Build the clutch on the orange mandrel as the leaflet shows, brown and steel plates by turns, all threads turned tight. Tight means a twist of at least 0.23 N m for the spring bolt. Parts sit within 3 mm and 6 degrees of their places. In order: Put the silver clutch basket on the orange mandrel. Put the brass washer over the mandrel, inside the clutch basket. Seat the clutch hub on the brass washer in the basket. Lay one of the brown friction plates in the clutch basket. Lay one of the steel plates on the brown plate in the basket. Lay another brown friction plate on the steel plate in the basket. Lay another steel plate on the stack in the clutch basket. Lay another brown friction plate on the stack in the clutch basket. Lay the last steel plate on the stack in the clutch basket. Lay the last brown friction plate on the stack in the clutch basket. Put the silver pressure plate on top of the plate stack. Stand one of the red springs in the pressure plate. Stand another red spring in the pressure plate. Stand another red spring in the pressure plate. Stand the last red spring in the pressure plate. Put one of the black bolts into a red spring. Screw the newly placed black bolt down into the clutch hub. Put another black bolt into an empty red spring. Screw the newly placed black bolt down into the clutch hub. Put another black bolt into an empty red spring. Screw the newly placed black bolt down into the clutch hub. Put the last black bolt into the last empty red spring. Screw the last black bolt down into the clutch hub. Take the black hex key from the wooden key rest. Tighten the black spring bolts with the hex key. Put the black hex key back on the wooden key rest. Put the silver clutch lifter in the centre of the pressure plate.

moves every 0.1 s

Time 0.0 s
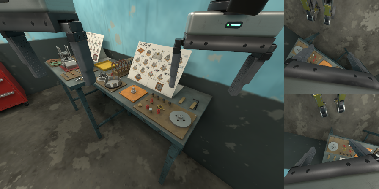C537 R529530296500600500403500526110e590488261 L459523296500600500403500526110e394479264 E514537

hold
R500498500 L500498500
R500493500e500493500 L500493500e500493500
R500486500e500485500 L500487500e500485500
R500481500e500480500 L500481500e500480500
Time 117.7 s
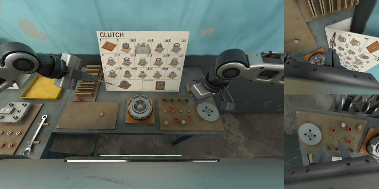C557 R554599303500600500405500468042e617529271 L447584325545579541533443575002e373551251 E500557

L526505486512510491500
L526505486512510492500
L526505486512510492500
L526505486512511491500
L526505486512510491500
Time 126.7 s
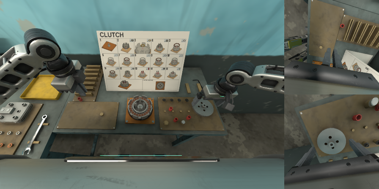C557 R575615309500600500400500502110e622532261 L435591312500600501502499600009e383559267 E500557

R500518500e497502507
R500513500
R500508499
R500503500
hold
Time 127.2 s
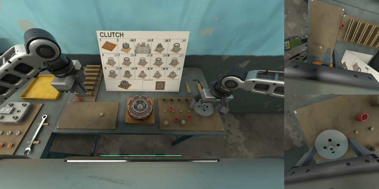C557 R575620309500600500400500502110e621533263 L435591312500600501502499600009e383559267 E500557

R500500500500500500460
R500500500500500500460
R500500500500500500460
R500500500500500500490
R500500500500500500490
R500500500500500500490
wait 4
R500495500
R499489500
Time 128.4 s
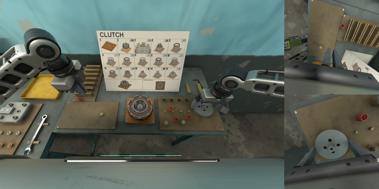C557 R575619309500600500400500502102e621533263 L435591312500600501502499600009e383559267 E500557

R492482500
R483477499
R470479498
R459483497
R453485497
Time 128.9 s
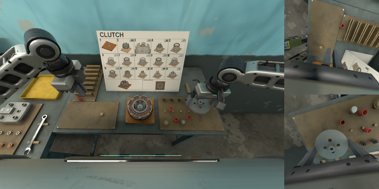C557 R563609308500600500400500502102e618532268 L435591312500600501502499600009e383559267 E500557

R450485497e479499536
R449486496
R450486496
R451486497
R452486497
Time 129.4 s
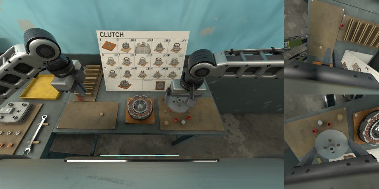C557 R535601306500600500400500502102e603533288 L435591312500600501502499600009e383559267 E500557

R458489497
R467492498
R479496499
R490498500
R497499500500499500500e498497502
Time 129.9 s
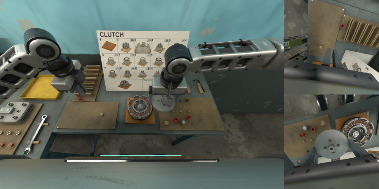C557 R520598306500600500400500502102e591533298 L435591312500600501502499600009e383559267 E500557

Re499496501
hold
hold
hold
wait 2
R489500500
